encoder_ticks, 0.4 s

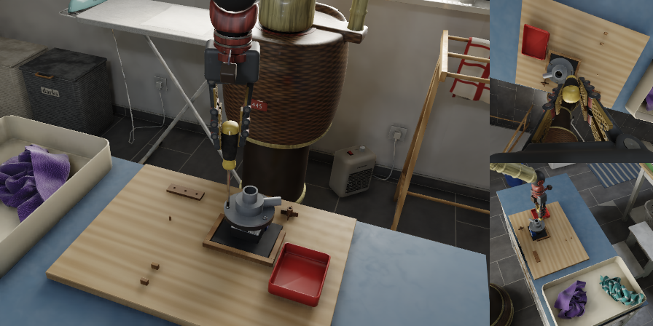R joints -12 18 33 82 0 48 167, 623 126 281, 0 0 -100, 42 -91 0, 31. Torso joints 414. Camera 1292 459 759, -74 -33 -59, -44 90 4
1912,2250,2420,2979,2047,2589,3947,31,414

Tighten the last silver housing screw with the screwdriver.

1915,2239,2419,2986,2050,2588,3800,0,414
